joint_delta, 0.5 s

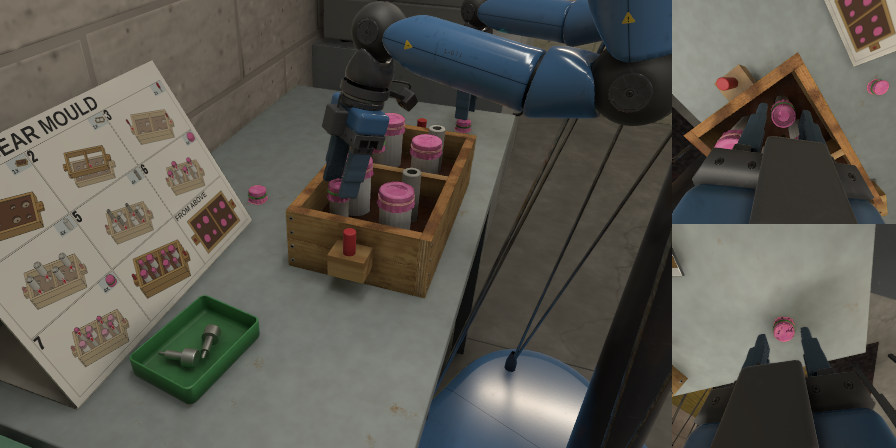R joints 6 -1 87 0 -87 -21, 426 -253 50, 0 0 -100, 26 -97 0, 47. L joints 10 -24 122 -12 -90 57, 301 304 135, 10 23 -97, 93 -38 0, 47. Torso joints 828. Base. Camera -207 852 555, 57 -60 -55, -73 -69 0

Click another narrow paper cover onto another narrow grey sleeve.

R500508455500536500500 L499540515512436440500 B500500500
